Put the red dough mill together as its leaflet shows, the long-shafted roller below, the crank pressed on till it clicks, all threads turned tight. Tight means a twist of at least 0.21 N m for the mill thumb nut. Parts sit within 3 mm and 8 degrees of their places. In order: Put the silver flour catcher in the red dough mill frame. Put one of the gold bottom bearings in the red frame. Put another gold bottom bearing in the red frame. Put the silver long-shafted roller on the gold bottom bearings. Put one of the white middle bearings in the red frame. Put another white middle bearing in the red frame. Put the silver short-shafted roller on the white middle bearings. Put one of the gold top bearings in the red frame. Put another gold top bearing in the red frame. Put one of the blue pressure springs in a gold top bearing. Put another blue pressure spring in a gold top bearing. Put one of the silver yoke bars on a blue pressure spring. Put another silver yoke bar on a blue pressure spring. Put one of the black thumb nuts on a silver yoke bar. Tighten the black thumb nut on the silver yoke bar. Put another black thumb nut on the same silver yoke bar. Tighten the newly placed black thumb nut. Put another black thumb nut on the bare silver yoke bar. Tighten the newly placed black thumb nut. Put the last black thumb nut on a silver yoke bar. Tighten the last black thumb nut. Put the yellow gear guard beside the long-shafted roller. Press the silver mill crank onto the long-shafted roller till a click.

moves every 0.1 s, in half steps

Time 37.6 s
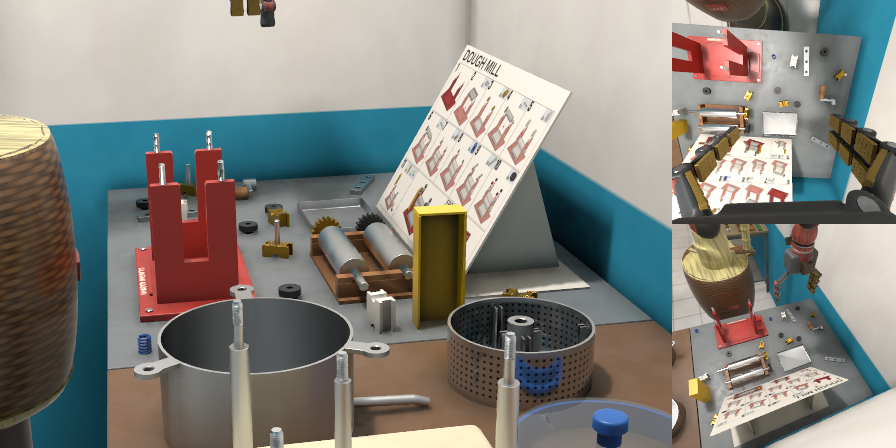C517 R468546665500600500470500595132e400421607

R498496497500500500496
R502502496500502500500
R512510497500506500500
R527532495500522500500
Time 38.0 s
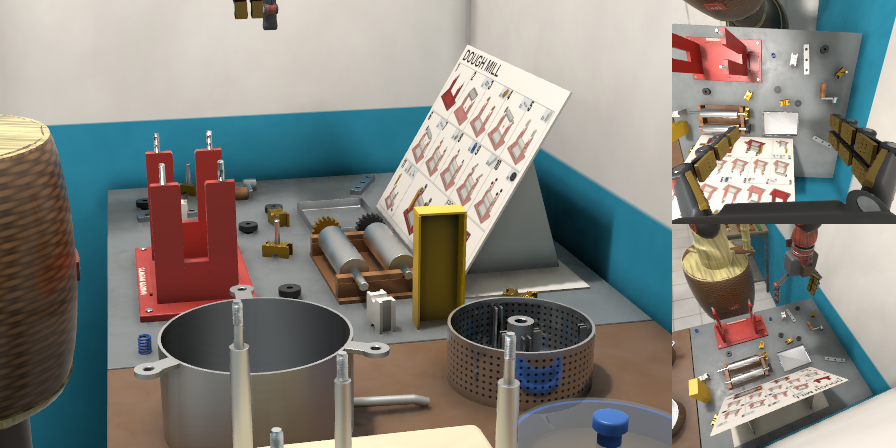C517 R470548665500600500474500596132e401421608

R540560493500540500500
R545582494502558499500
R545588494501572497500
R543586493501580497500
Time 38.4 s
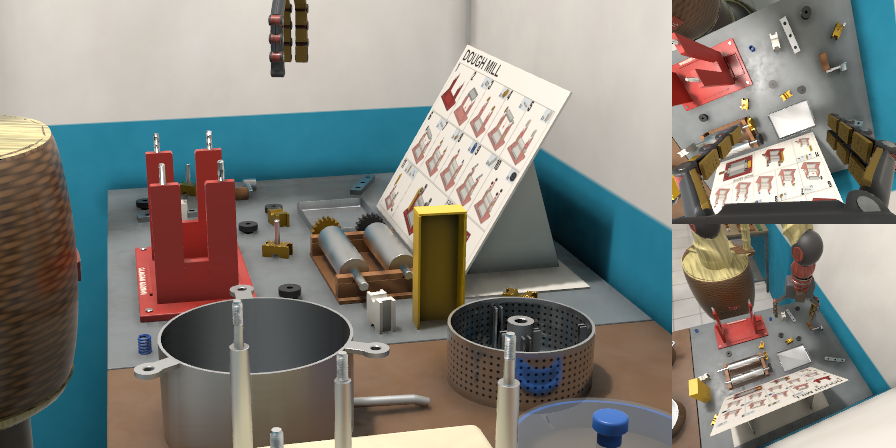C517 R480566664500600499520501598128e413429614

R540582493501584497500
R538582494501584497500
R538582494501582497500
R539586495501582497500
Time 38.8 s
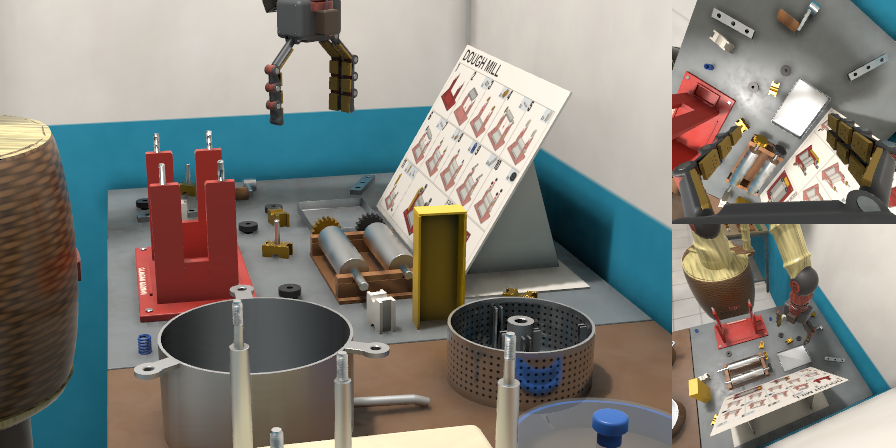C517 R488584663500600499573501568128e426439620

R538590494501580497500
R538594494501572497500
R536592495501560497500
R530584496501540497500
